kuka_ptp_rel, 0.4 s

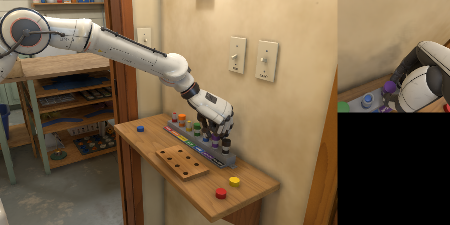R joints 11 42 73 -42 38 63, 848 -187 85, 21 14 -97, 56 -83 0, 15, tips 21 41 176, 22 91 178, 9 64 89, -14 61 80, -31 59 72. Torso joints 483. Camera 161 -786 528, 58 73 -37, 78 -62 -1

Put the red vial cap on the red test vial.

PTP_REL {A1 0.34, A2 -1.86, A3 -0.30, A4 1.38, A5 1.97, A6 -3.00}
GRIP(28.5)
SET_thumb({thumb_x -0.1, thumb_y -7.8, thumb_z 0.0})
SET_index({index_x 0.1, index_y 8.9, index_z 0.0})
SET_middle({middle_x 0.1, middle_y -0.4, middle_z 9.8})
SET_ring({ring_x 0.6, ring_y -1.8, ring_z 5.8})
SET_little({little_x 0.3, little_y -3.2, little_z 7.4})
